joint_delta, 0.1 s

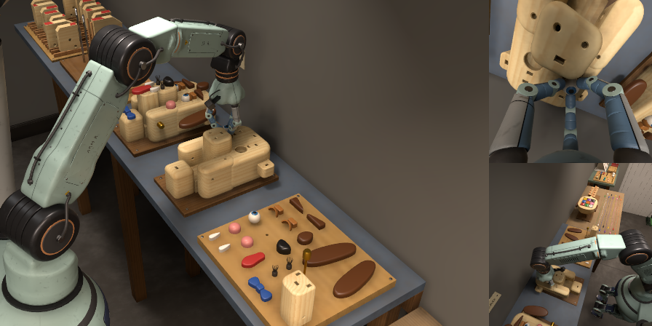R joints -28 29 75 -4 69 -68, 500 263 119, 0 0 -100, -13 99 0, 21, tips 0 -18 146, 17 10 146, -16 9 146. Torso joints 275. Base. Camera -16 -933 957, 35 73 -59, 91 -42 2

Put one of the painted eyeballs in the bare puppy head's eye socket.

R502503508500488499485t500514493i482489489m517490490 B500500500
